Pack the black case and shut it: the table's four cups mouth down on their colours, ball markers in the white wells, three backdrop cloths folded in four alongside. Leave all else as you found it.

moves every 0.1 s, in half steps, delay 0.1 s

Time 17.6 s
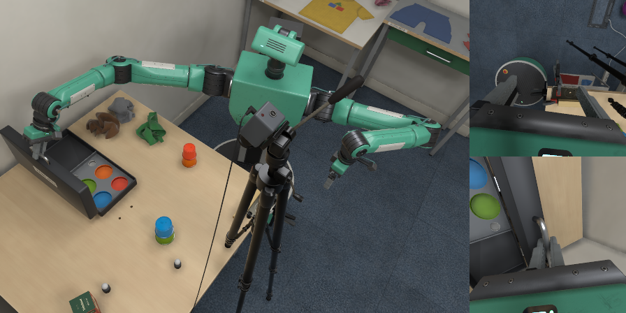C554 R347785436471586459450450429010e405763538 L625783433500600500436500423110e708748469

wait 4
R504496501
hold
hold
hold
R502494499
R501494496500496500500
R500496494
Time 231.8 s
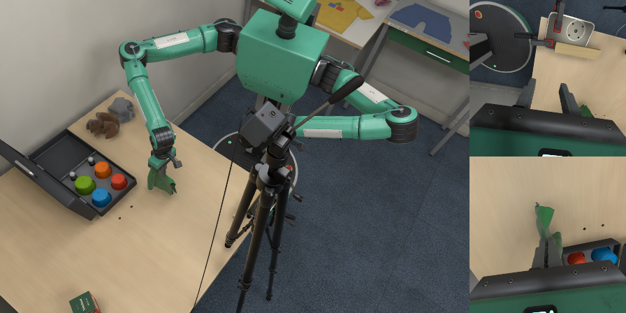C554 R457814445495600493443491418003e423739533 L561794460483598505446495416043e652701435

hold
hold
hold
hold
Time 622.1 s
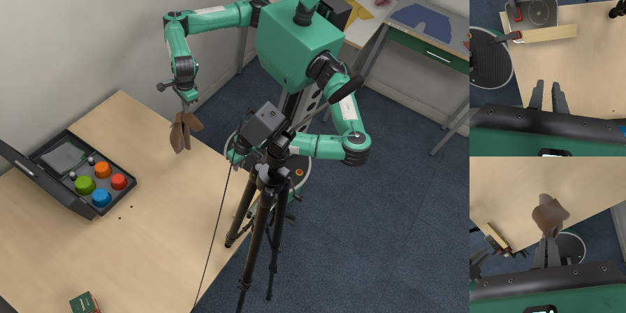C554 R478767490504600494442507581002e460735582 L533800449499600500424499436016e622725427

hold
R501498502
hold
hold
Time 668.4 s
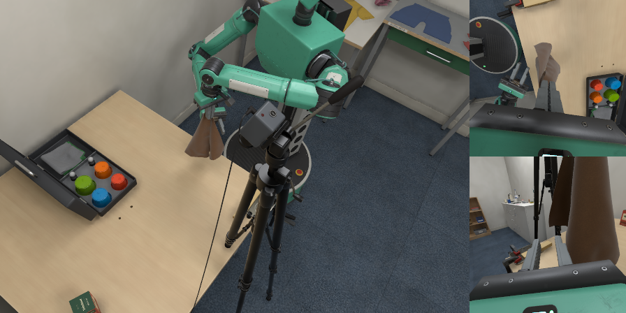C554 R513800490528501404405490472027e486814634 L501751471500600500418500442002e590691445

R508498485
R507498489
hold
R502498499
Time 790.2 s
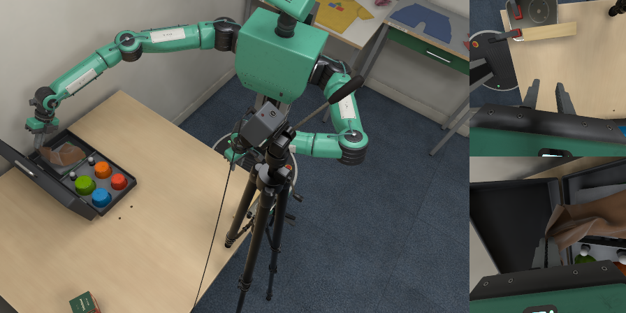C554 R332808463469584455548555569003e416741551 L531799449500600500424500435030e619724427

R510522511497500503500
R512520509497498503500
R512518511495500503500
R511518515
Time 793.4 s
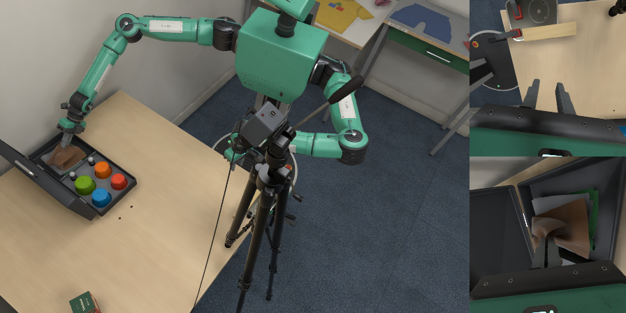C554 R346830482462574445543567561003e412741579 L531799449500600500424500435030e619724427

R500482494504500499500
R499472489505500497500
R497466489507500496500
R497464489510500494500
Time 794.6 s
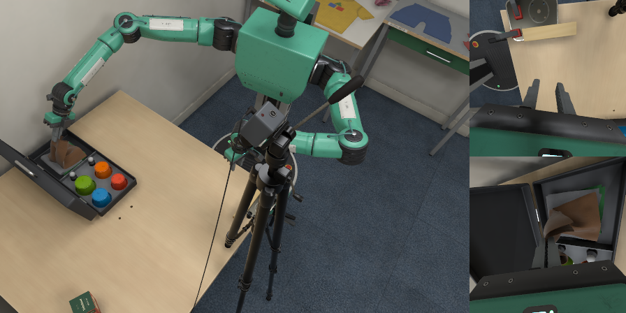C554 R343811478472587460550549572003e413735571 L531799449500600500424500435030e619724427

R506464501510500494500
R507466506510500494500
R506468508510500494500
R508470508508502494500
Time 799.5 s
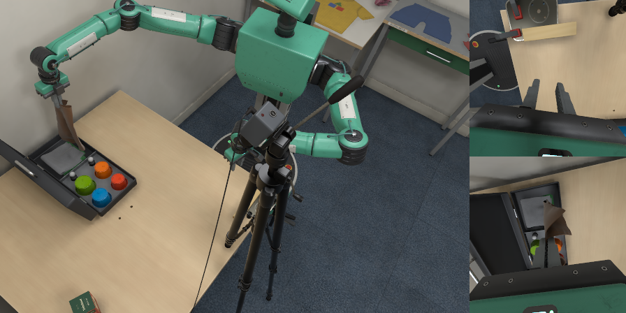C554 R353775492495600493557509582003e415718570 L531799449500600500424500435030e619724427

hold
hold
hold
hold
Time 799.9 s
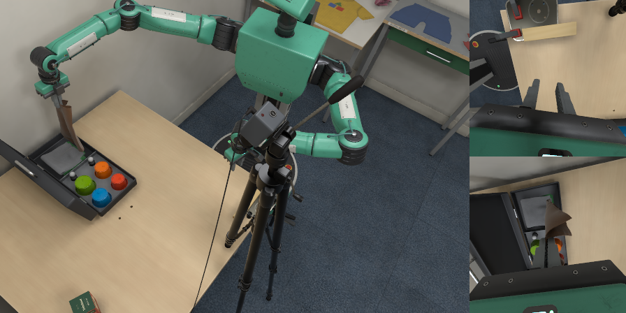C554 R353775492495600493557509582003e415718570 L531799449500600500424500435030e619724427

hold
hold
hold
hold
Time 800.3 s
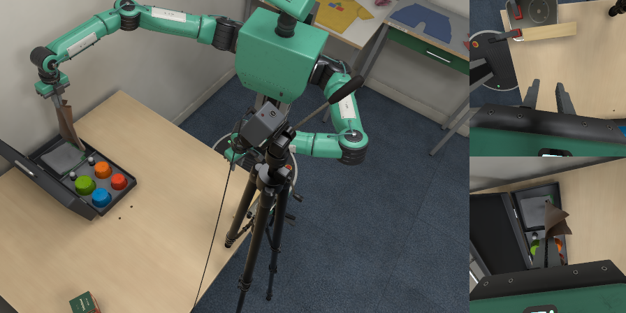C554 R353775492495600493557509582003e415718570 L531799449500600500424500435030e619724427

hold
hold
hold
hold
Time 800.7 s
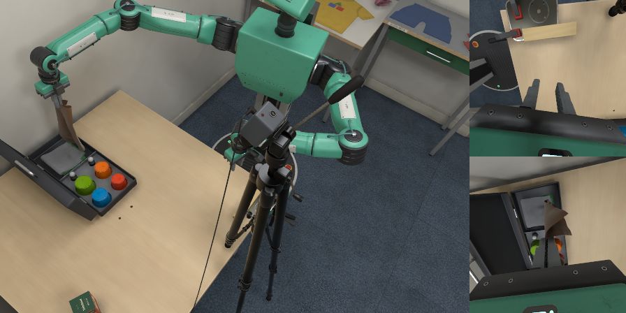C554 R353775492495600493557509582003e415718570 L531799449500600500424500435030e619724427

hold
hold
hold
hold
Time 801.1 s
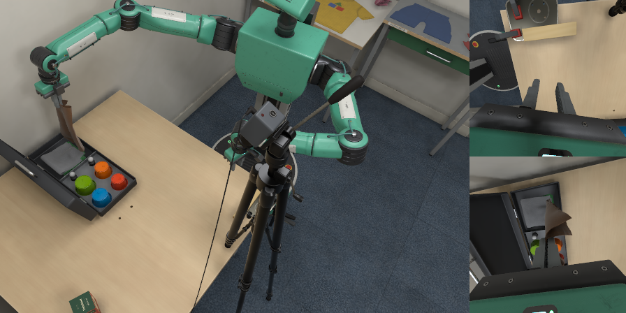C554 R353775492495600493557509582003e415718570 L531799449500600500424500435030e619724427

R504498501500498500500
R504498501502496500500
R501498502502492500500
R501496502500490502500
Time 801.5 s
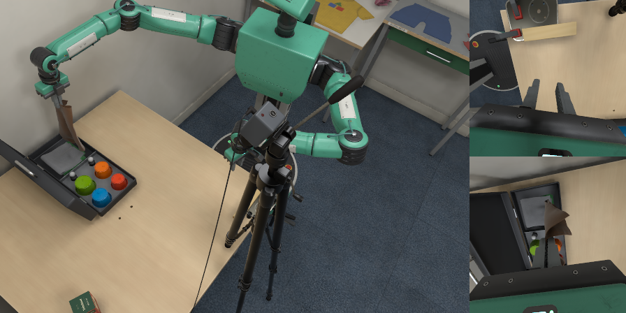C554 R353775492495600493554508584003e415718569 L531799449500600500424500435030e619724427

R504496501500486502500
R504496501501480502500
R504496501502474500500
R504496501501470502500
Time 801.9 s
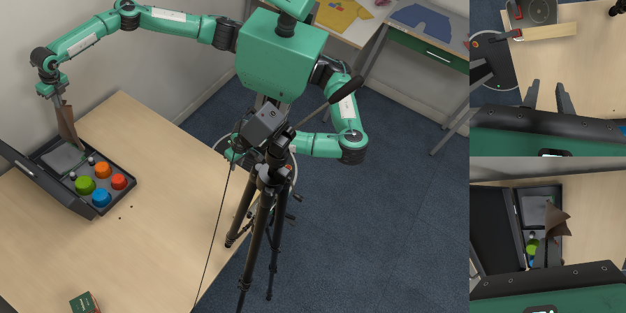C554 R353775492495600493542508590003e415718569 L531799449500600500424500435030e619724427

R503498503501464502500
R503498503501458502500
R504496501503452503500
R504496501503446505500
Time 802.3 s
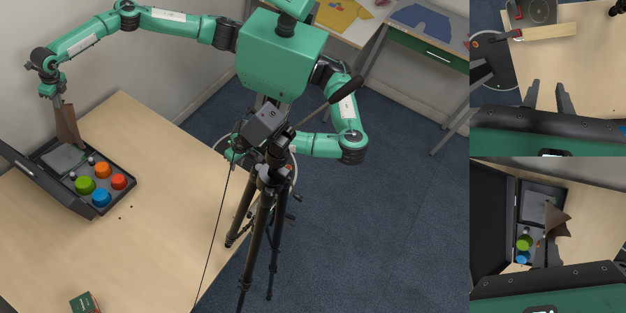C554 R353775492495600493514508599003e414719570 L531799449500600500424500435030e619724427

R504496501503440505500
R503496503503436505500
R504496501503432505500
R504498501503426505500e500498490
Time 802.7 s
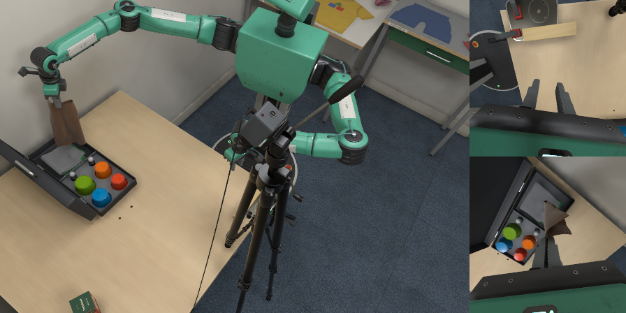C554 R353775492494600493468505595003e414720570 L531799449500600500424500435030e619724427

R504498501505424505500
R504496501505420505500
R504496501505420505500
R501496502503420505500
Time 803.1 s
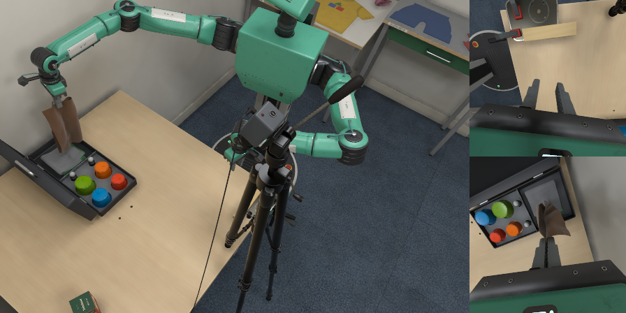C554 R353775492494600493422500563003e414720570 L531799449500600500424500435030e619724427

R503496503503420505500
R503496503505418505500
R504496501505420505500
R504496499503424505500
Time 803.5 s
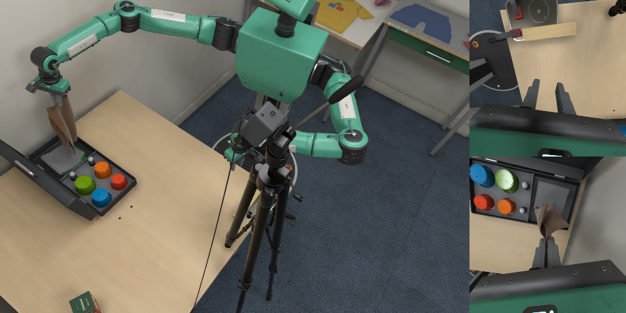C554 R353775492495600493401495510003e414721570 L531799449500600500424500435030e619724427

R504498501503428505500e500496490
R502498500503432505500
R502496500503438505500
R504496501503442503500
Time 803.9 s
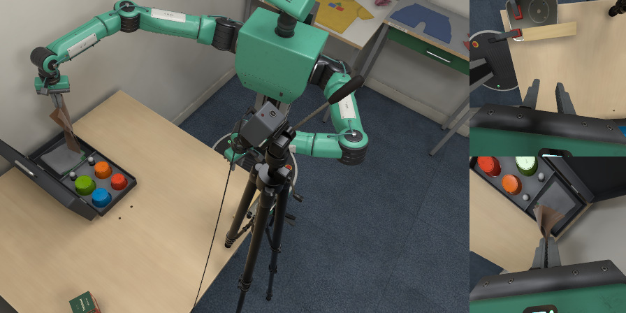C554 R353775492494600493408492461003e414721570 L531799449500600500424500435030e619724427

R503496503503448503500
R503496503503454503500
R504496501501460502500
R504496501501466502500
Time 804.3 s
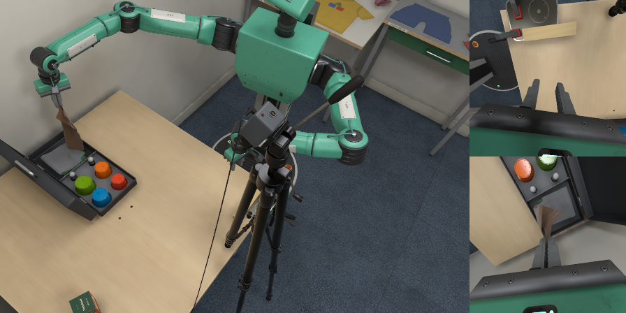C554 R353775492495600493427491432003e414721570 L531799449500600500424500435030e619724427

R504498501501474502500
R504498501501478502500
R504496501501482502500
R503496503500488500500
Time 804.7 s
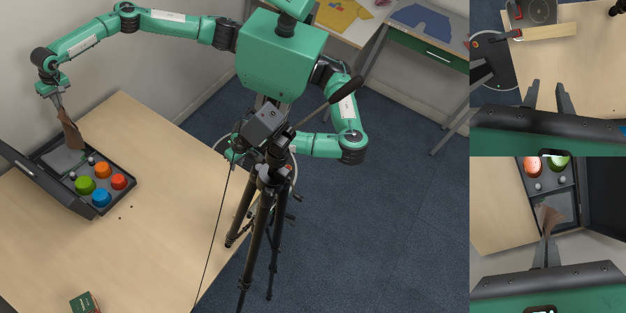C554 R353775492494600493439491421003e414722570 L531799449500600500424500435030e619724427

R503496503500492500500
R501498502500494500500
hold
R504496501
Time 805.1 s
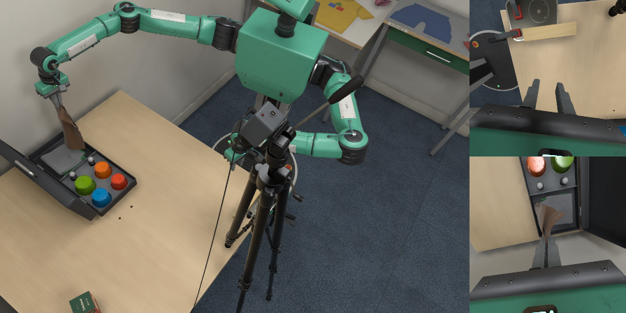C554 R353775492495600493443491418003e414722570 L531799449500600500424500435030e619724427

hold
R504496501
hold
hold
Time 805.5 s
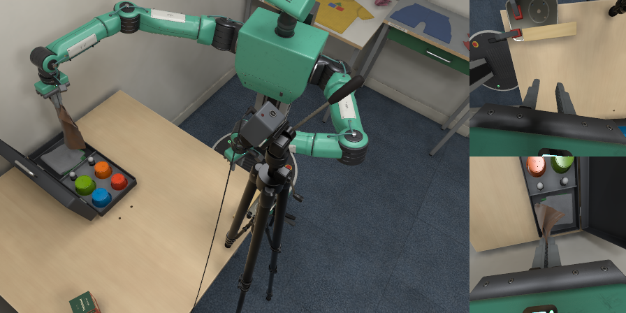C554 R353775492495600493443491418003e414722570 L531799449500600500424500435030e619724427

hold
hold
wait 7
R505500503
R506502508500498502500
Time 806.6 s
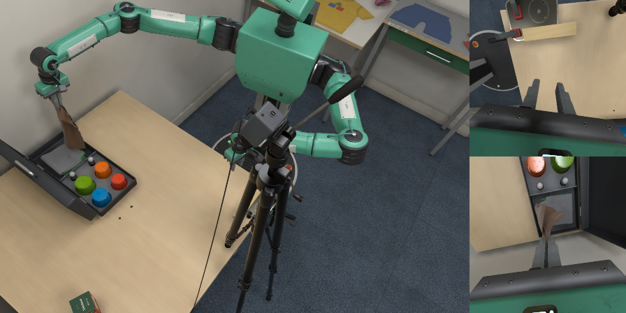C554 R353775492495600493443491418003e414722570 L531799449500600500424500435030e619724427

R506506510498498501500
R505510512495500503500
R505512512
R507512512498500501500
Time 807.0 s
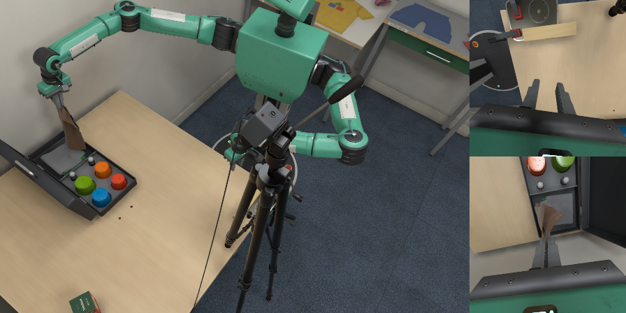C554 R354778494493599491443489418003e413723575 L531799449500600500424500435030e619724427

R506512508495500503500
R505514505495500505500
R502514500495498505500
R500514498493500504500
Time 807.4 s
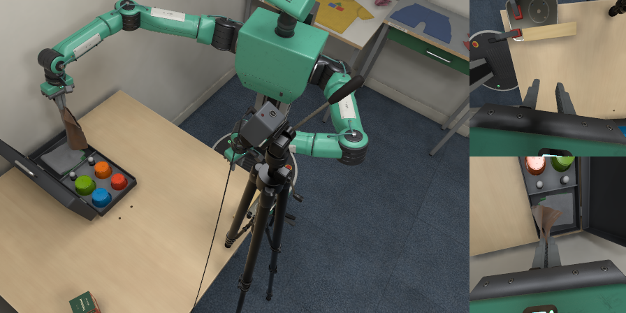C554 R354781495491599488444485419003e413725579 L531799449500600500424500435030e619724427

R498512493493500504500
R494512490493500504500
R493512486495500505500
R492512484495500505500
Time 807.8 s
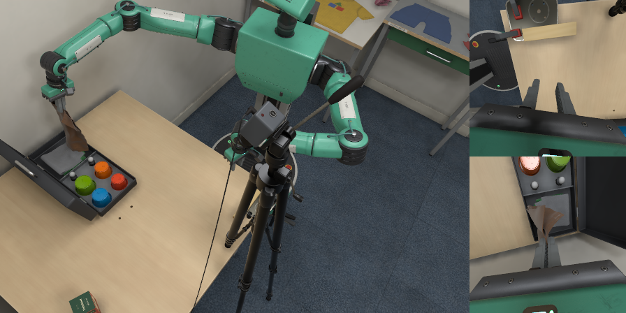C554 R353785493488598483444479420003e413726579 L531799449500600500424500435030e619724427

R490510483493500504500
R488512481493500504500
R488512481492500506500
R488512481492500506500
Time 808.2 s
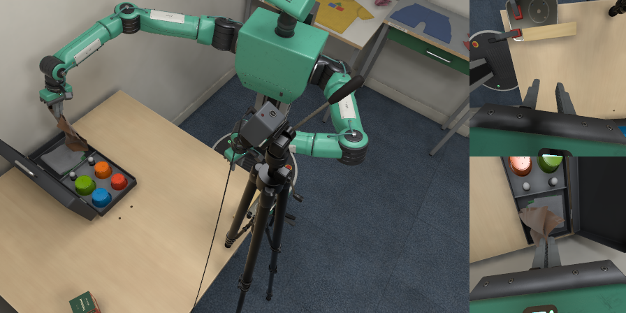C554 R350788489485597479445474421003e413728576 L531799449500600500424500435030e619724427

R488512481493500504500
R489514479495498505500
R489516479495500505500e501502469
R488518481493500504500
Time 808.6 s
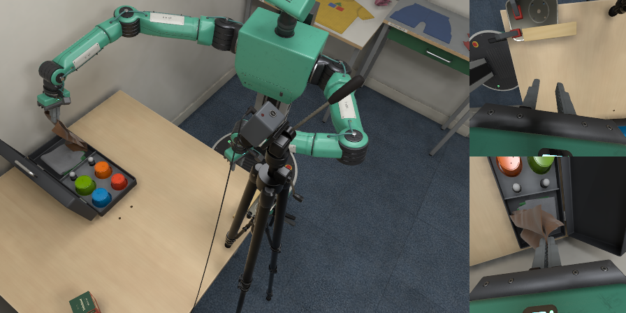C554 R347792484482595475446469422003e413729572 L531799449500600500424500435030e619724427

R488516481493500504500
R488518481495500505500
R488518481495500505500
R488518481493500504500
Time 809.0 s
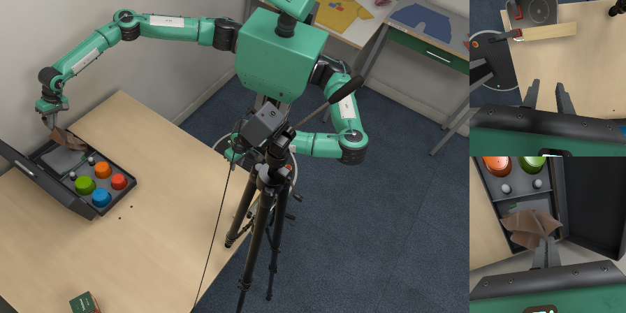C554 R343796480480593471447464423003e413731568 L531799449500600500424500435030e619724427

R492516484495500505500
R495510488495500505500
R499504496
hold
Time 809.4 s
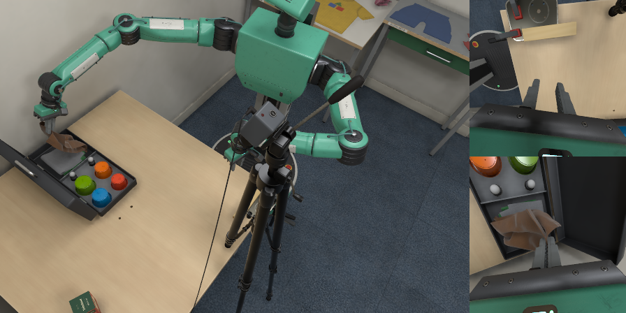C554 R341799477477592468448460424003e413733566 L531799449500600500424500435030e619724427

R503496503500500500500
hold
hold
hold
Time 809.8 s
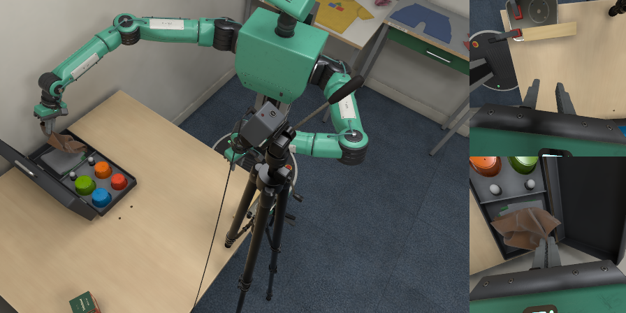C554 R341799477478592468448461424003e413733566 L531799449500600500424500435030e619724427

hold
hold
hold
hold
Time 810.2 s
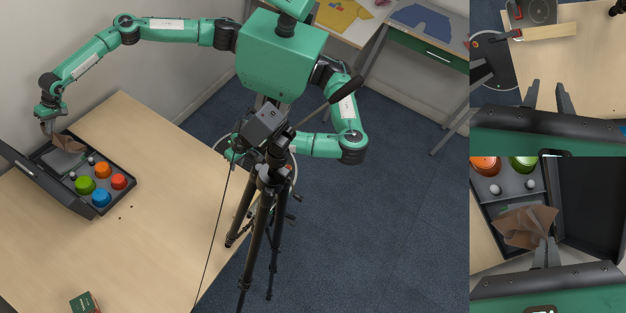C554 R341799477478592468448461424003e413733566 L531799449500600500424500435030e619724427

hold
hold
hold
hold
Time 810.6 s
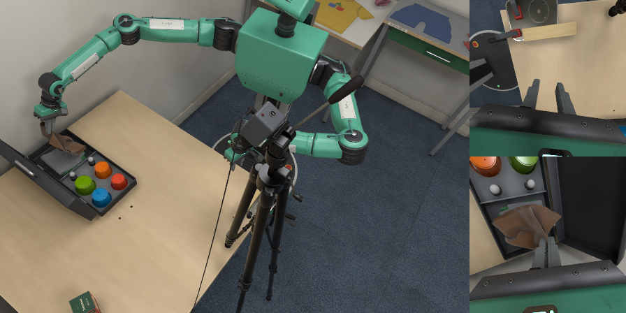C554 R341799477478592468448461424003e413733566 L531799449500600500424500435030e619724427

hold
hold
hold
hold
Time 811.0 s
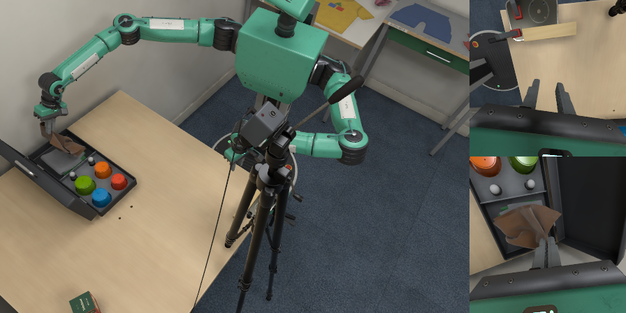C554 R341799477478592468448461424003e413733566 L531799449500600500424500435030e619724427

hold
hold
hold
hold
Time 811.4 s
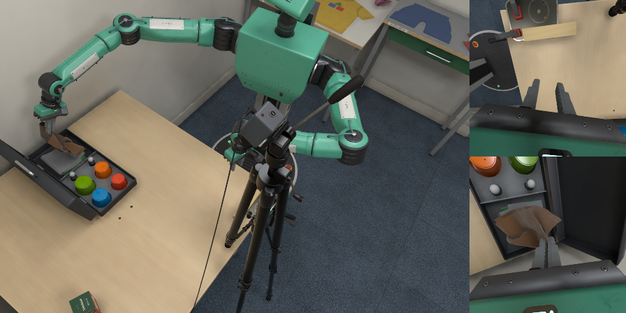C554 R341799477478592468448461424003e413733566 L531799449500600500424500435030e619724427

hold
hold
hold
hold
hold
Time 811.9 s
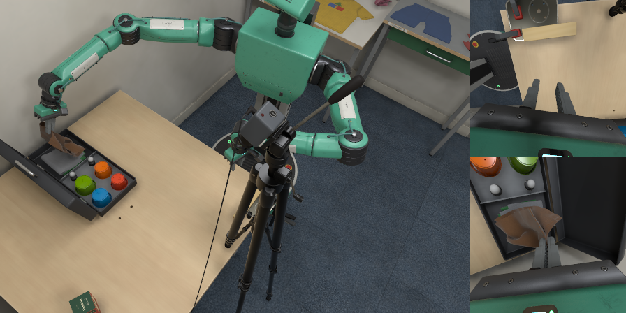C554 R341799477478592468448461424003e413733566 L531799449500600500424500435030e619724427

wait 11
R501496494
R499496489
R496496483498500501500
R493496478497500503500
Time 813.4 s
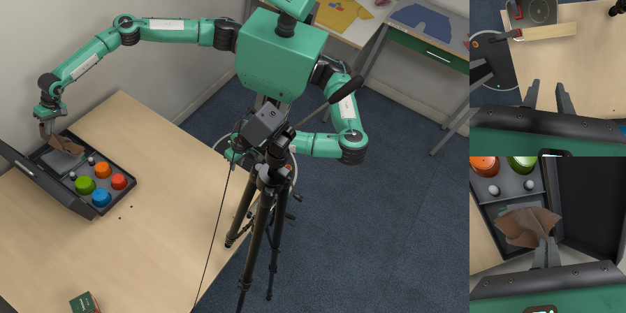C554 R341799476478592468448461424003e414733563 L531799449500600500424500435030e619724427

R492496475497500503500
R494496476497500503500
R493496480
R492496484497500503500
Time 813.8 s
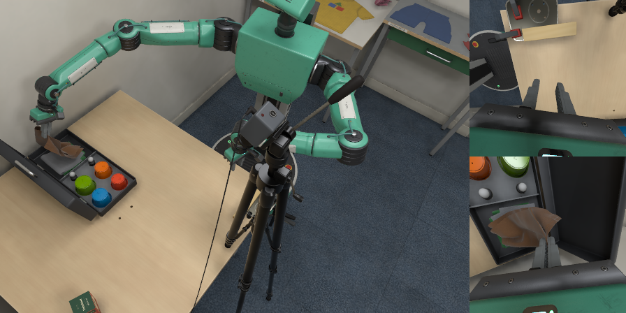C554 R339799471476591466448458425003e415735557 L531799449500600500424500435030e619724427

R491498485
R493498486495500503500
R493498486
R492498490
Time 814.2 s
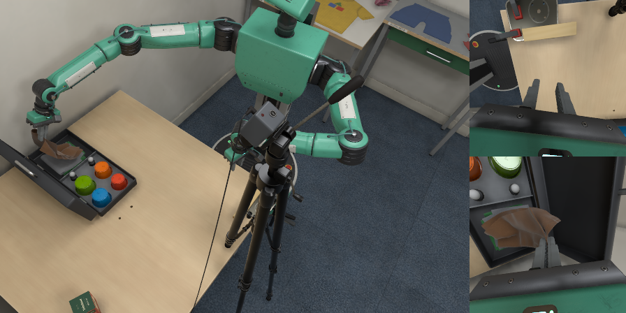C554 R336799467475590464449456426003e416737552 L531799449500600500424500435030e619724427

R494498490498500501500
R496498493
hold
hold
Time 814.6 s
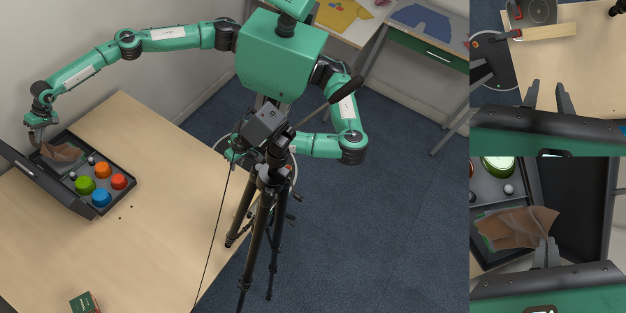C554 R334800465474589463449455427003e417738548 L531799449500600500424500435030e619724427

hold
hold
hold
hold
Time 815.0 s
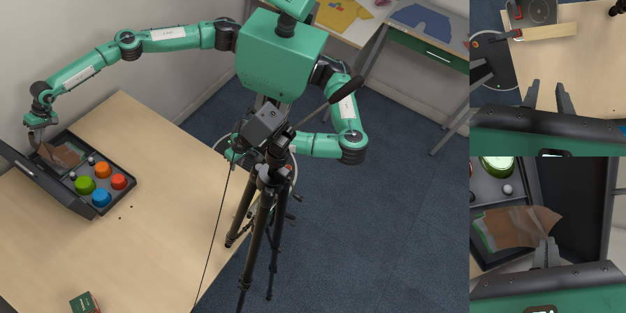C554 R334800465474589463449455427003e417738548 L531799449500600500424500435030e619724427

hold
hold
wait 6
R506502501500500502500
R506508501
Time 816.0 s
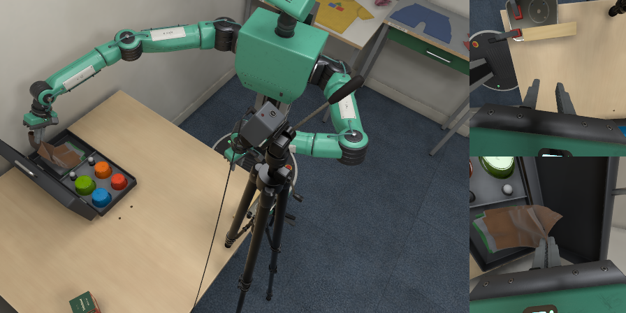C554 R334800465474589463449455427003e417738548 L531799449500600500424500435030e619724427

R503516503497500503500
R505520503495500503500
R507522506495500503500
R507520506495500503500
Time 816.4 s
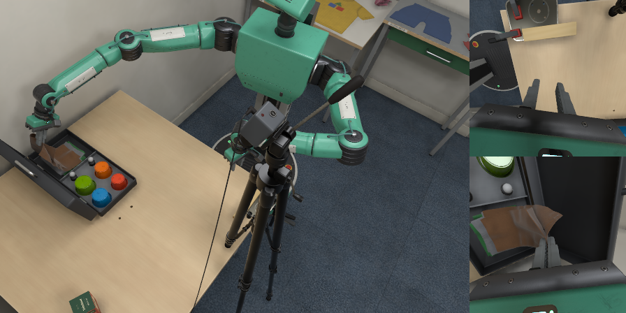C554 R335805465472588461450452428003e416740551 L531799449500600500424500435030e619724427

R506520508495500503500
R508520508495500503500
R510520511493500504500
R509520513493500504500
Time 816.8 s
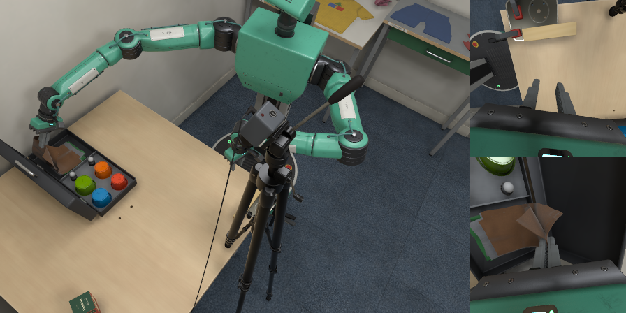C554 R335810467470586458451448430003e415742556 L531799449500600500424500435030e619724427

R511518513493500504500
R513516514495500505500
R513516514495500505500
R513516516495500505500
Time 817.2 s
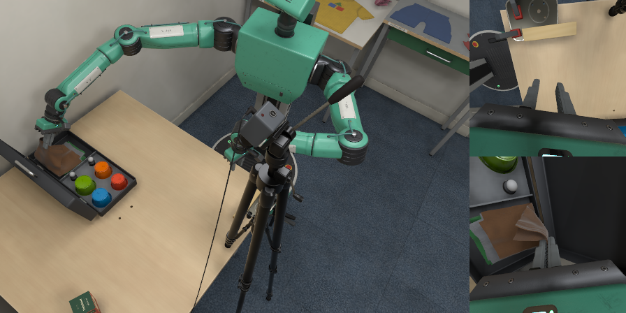C554 R337814469468583454453444432003e414742563 L531799449500600500424500435030e619724427

R515516516495500503500
R515514516493500502500
R515514516493500504500
R514514518495500505500
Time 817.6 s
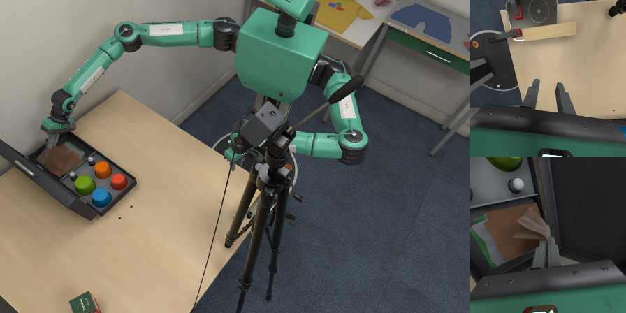C554 R339818472465580451454440435003e413743569 L531799449500600500424500435030e619724427

R515514516495500505500
R513514516493500504500e499500514
R515514516493500504500
R515512516495500503500
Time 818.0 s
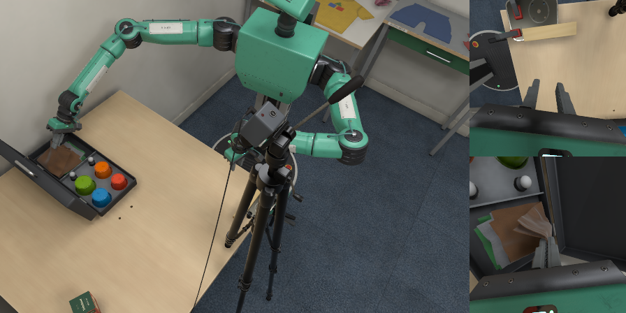C554 R341822475463577447456436437003e413743574 L531799449500600500424500435030e619724427

R513514516495500503500
R511514513495500503500
R512514511495500505500
R510514511495500505500
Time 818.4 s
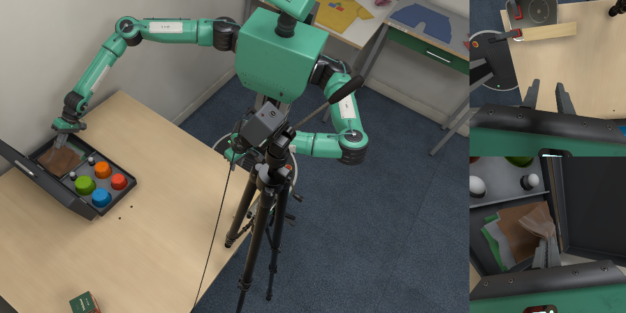C554 R343825478461574445458433439003e413743577 L531799449500600500424500435030e619724427

R510512509495500503500
R508508508
R505502505498500501500
hold
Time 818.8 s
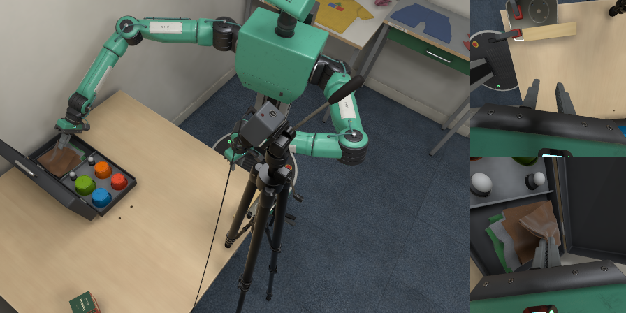C554 R344828479460572443459431441003e413744579 L531799449500600500424500435030e619724427

R504496501
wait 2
R506500500
R508504500498500501500
R513510499497500503500
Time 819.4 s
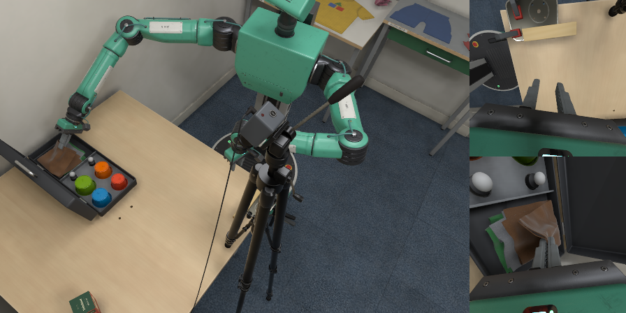C554 R344828479460572443459430441003e413744579 L531799449500600500424500435030e619724427

R515512500497498505500
R515514498497498503500
R515514500495500503500
R513514499495500503500
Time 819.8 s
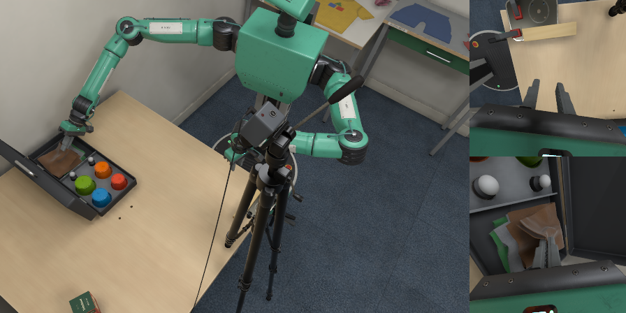C554 R346832479459570441461428443003e413745578 L531799449500600500424500435030e619724427

R512512501495500503500
R510510502495500503500
R507510504
R505508503497500503500
